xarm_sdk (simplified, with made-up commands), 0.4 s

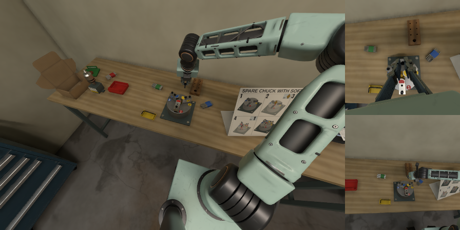R 517 246 1058, 43 8 -90, 21 -98 1, 12. Base. Camera -13 156 1517, 52 17 -84, 31 -95 0
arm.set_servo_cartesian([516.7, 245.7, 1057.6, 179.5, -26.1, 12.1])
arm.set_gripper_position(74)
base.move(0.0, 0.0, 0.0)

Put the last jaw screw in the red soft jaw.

arm.set_servo_cartesian([430.6, 260.9, 1045.1, 179.8, -25.4, 10.8])
arm.set_gripper_position(2)
base.move(0.0, 0.1, 0.0)
